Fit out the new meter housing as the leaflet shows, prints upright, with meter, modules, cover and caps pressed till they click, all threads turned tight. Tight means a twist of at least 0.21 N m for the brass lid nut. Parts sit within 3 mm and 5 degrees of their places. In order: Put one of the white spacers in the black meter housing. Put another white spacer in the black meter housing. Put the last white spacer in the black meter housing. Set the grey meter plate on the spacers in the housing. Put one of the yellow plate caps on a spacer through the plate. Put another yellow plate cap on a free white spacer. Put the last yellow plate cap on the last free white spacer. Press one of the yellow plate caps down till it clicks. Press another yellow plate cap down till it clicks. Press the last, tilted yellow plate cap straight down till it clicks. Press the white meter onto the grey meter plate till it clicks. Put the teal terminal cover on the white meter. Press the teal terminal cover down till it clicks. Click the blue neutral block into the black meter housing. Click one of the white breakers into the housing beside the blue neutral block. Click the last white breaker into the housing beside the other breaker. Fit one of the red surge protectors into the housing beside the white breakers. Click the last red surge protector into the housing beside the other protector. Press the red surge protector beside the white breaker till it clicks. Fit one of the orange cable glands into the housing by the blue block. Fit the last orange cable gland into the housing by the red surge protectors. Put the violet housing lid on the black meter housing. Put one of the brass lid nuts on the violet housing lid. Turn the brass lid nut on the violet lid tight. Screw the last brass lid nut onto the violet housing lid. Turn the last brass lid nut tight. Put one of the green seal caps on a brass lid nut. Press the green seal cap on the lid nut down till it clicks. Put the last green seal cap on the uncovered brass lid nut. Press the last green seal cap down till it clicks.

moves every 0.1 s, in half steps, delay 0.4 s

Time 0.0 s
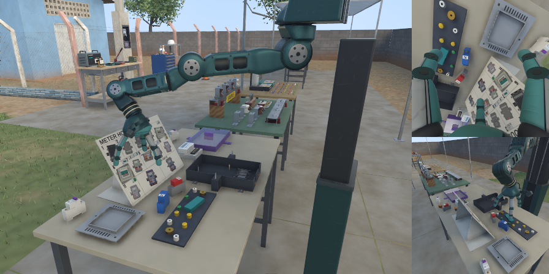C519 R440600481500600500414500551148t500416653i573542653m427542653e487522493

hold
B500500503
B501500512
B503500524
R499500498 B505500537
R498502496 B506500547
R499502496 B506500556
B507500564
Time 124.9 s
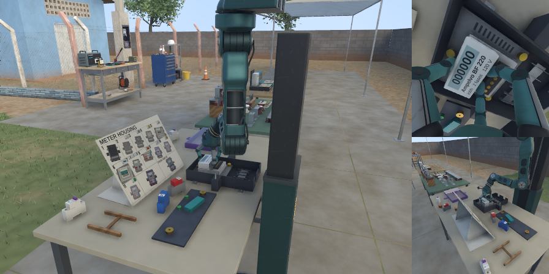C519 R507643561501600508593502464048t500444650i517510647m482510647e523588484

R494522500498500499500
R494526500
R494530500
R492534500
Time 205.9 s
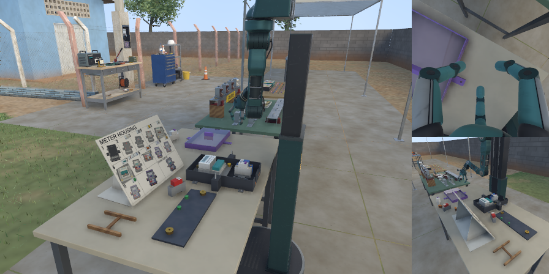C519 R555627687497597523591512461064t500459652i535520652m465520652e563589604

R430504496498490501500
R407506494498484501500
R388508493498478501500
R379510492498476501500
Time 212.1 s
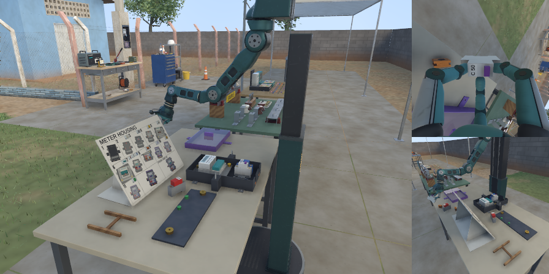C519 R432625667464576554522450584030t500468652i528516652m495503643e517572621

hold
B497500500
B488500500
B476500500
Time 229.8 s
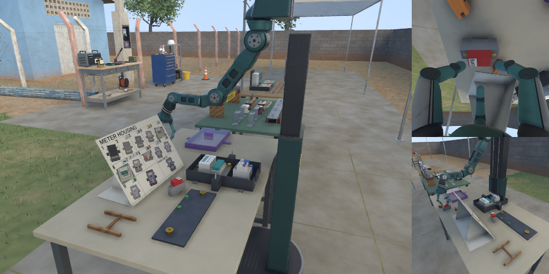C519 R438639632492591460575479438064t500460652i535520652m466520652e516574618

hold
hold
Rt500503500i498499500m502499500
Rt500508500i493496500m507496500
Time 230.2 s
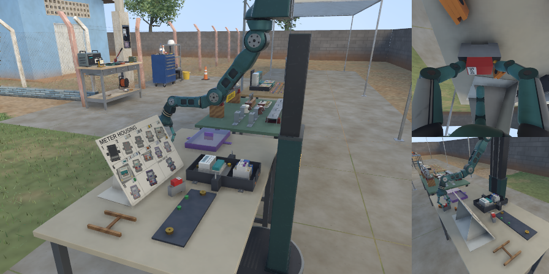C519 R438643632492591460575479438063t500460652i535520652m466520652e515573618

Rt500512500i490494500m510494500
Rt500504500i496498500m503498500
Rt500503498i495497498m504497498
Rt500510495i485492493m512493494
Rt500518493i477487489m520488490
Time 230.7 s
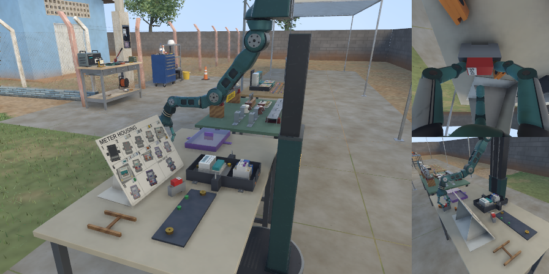C519 R438643632492591460575479438051t500466653i530517652m471517652e515573618

hold
R498496501500502500500t500520493i477487490m512493495
R500480500499508498500t500520493m505497499
R502462499498514494500m501499501
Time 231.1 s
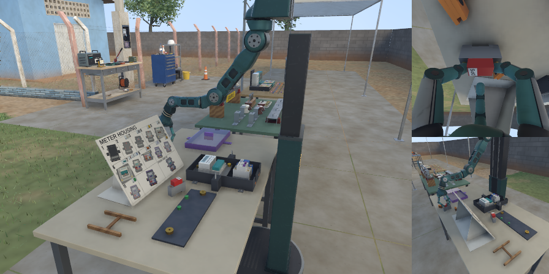C519 R438643632492591460575479438040t500468651i528516651m483510647e515573618

R511446488498512494500
R524436474
R545438454501500498500
R562446434
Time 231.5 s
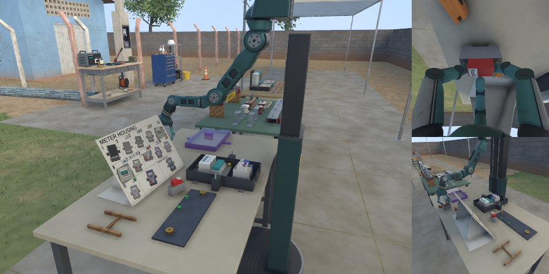C519 R438639632492591460571478434031t500469652i528516651m494504643e516574617

R575458420501500498500
R582468414
R585474411499500498500
R586476409501502498500
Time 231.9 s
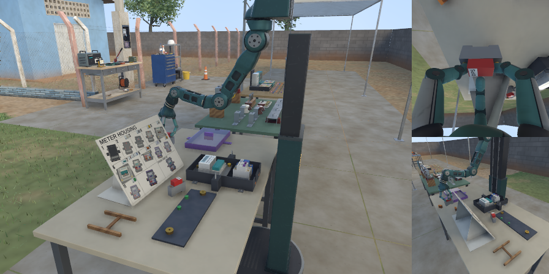C519 R447626623492592461569477432031t500469652i528516651m493504643e525580611

R582478408
R579478405501500496500
R573482398501500496500
R565486392
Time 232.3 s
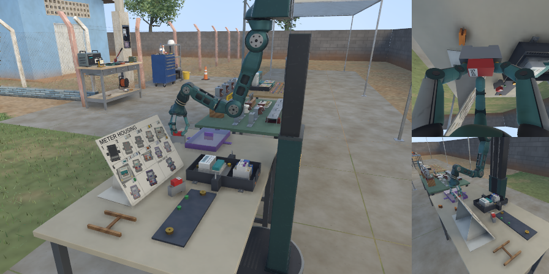C519 R465620604492592463568478430031t500469652i528516651m493504643e542587602

R556490388501500498500
R546492383501502496500
R536494379501502496500
R529498384
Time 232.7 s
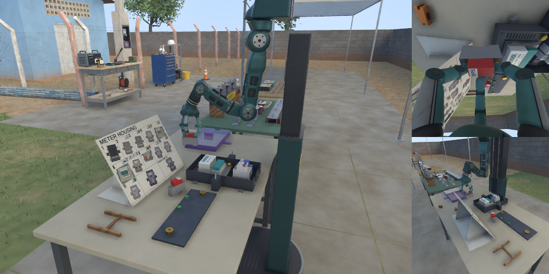C519 R481615583493593464567478429031t500469652i528516651m493504644e555589597

R520500411500494500500
R513500444501488502500
R506500476501490502500
hold
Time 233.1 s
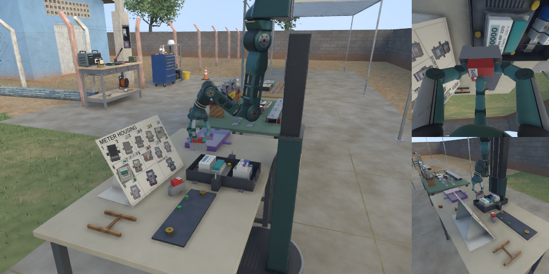C519 R490614558493594466566478428031t500469652i528516651m493504644e555589594

hold
B499500500
B491500500
B476500500
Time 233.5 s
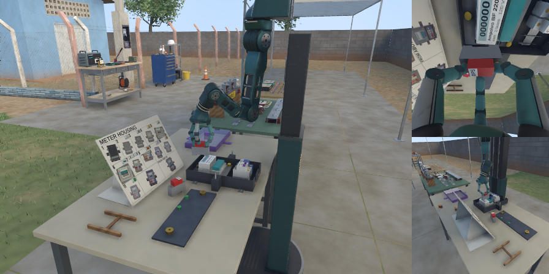C519 R492614551494594466570480431031t500469652i528516651m493504644e554589593

B460500500
R513494496 B451500501
B448500501
B452500501
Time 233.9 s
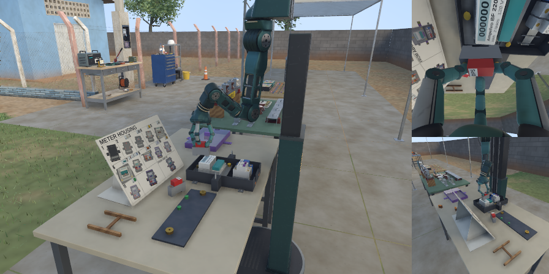C519 R495615550495594466570479432031t500469652i528516651m493504644e558589591

B462500500
B478500500
hold
hold
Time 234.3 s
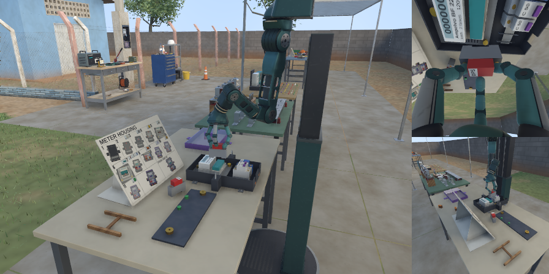C519 R518614541494594466570480432031t500469652i528516651m493504644e578589583

hold
hold
hold
hold
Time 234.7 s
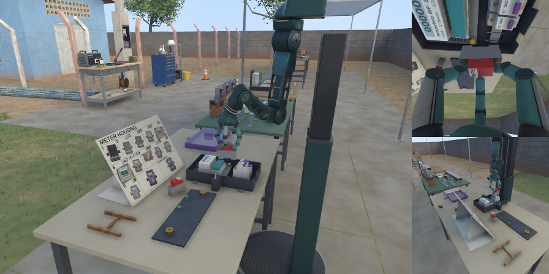C519 R522614539494594466570480432031t500469652i528516651m493504644e583589581

hold
hold
hold
hold
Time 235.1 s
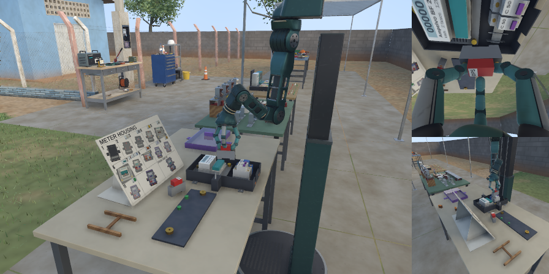C519 R522614539494594466570480432031t500469652i528516651m493504644e583589581

R520506498498510499500
R540514495496518499500
R556524492494520502500
R564528492493516504500
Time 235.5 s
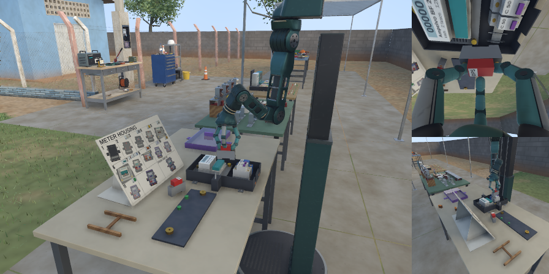C519 R521614540495594466570479432031t500469652i528516651m493504644e583589581

R557526496495512505500
R541518499497506503500
R522508498499498502500
R508504498499490504500
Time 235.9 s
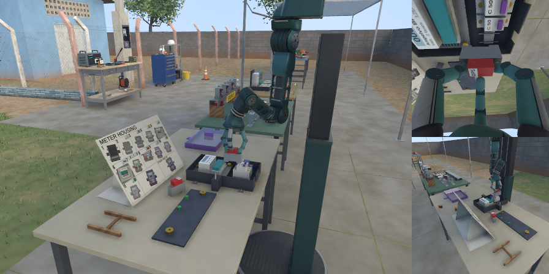C519 R532619538489592463561477424031t500469652i528516651m493504644e592589588

R501502498501490504500
R500500500501494502500
R500498500501496502500
hold
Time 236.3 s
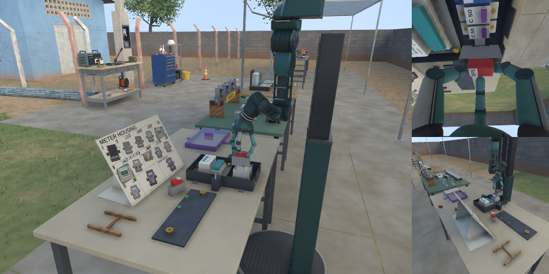C519 R538622538486591462562478425031t500469652i528516651m493504644e596589594

hold
hold
R500504500505502496500
R499508498509504495500
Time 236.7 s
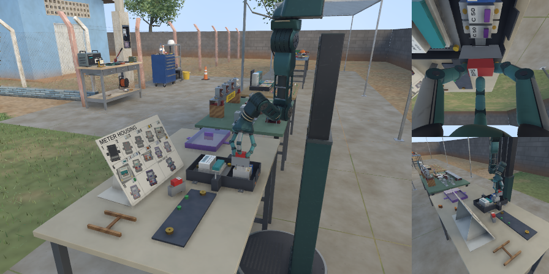C519 R538621538486591462565480427031t500469652i528516651m493504644e597589594

R499524498
R500542500502502499500
R501552502
R501552502
R501552502
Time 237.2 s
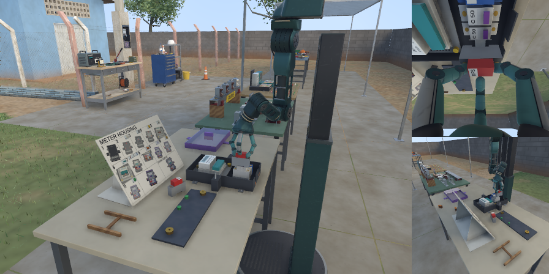C519 R538623537487593465563481425031t500469652i528516651m493504644e595589593

R500550500
R500534500
R500518500
R500512500
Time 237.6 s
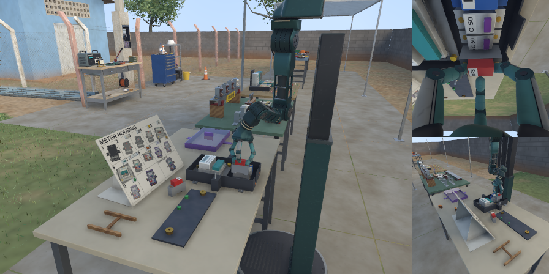C519 R538634538487593466563481424031t500469652i528516651m493504644e597589595

R500510500i476487490
R500506500
hold
hold
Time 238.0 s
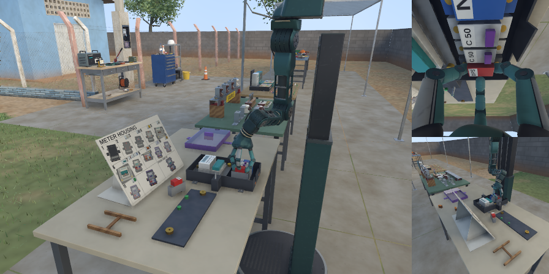C519 R538641537487593466563481424031t500469652i528516651m493504644e597589596

Rt500523491i470484486m505497497
R500508500t500535482i458477472m517490486
R500512500t500538479i455475467m520489482
R500516500t500537480i456475468m515491487
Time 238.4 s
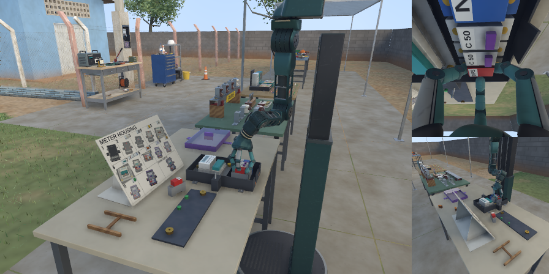C519 R538642538486593466563481424031t500469651i528516651m493504644e597588596

R500520500t500536481i457476470m513493490
R502526501
R500528500
R500534500
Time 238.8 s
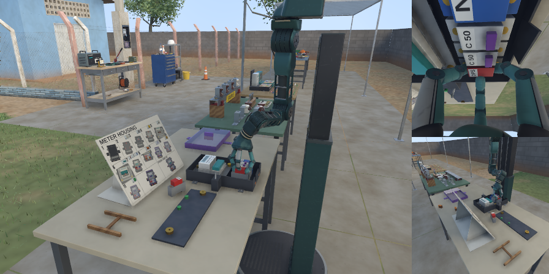C519 R538642537486593466563482424027t500470651i528516651m498501640e597588595

R495502497500500500500t500536480i456475469m514492490
hold
Rt500537479i456474467m514492488
hold
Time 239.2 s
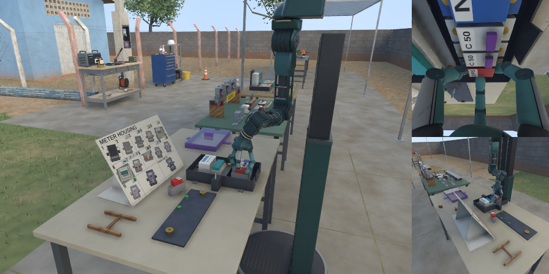C519 R538642537485593466563482424027t500470651i528516651m498501639e597588595

hold
hold
R498500499500500500500
hold
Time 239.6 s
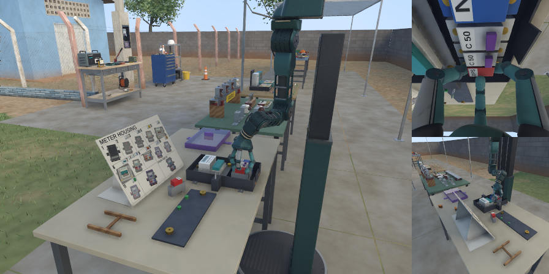C519 R538642538486593466563482424027t500470651i528516651m498501640e597589595

hold
hold
R500500500500500500500
hold
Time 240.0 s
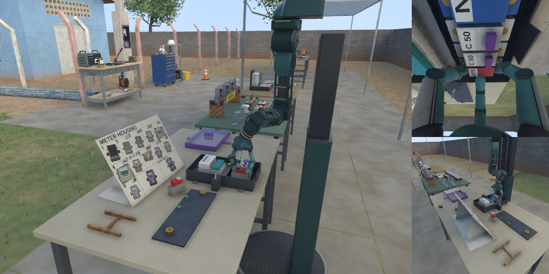C519 R538642538486593466563482424027t500470651i528516651m498501640e597589596

hold
hold
hold
Rt500522491i472484486m508495494
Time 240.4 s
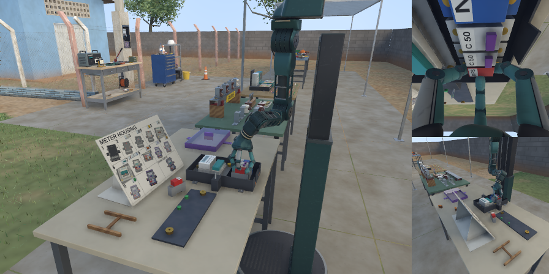C519 R538642538486593466563482424027t500470651i528516651m498501640e597589595

Rt500502500i497498500m501499500
Rt500499500i501500500m499500500
Rt500499500m498501500
Rt500499499i501500499
Rt500498500i501501500m497502501
Rt500492500i506504501m485509507
Rt500490501i508505501m476514510
Rt500489501i509505501m475514510
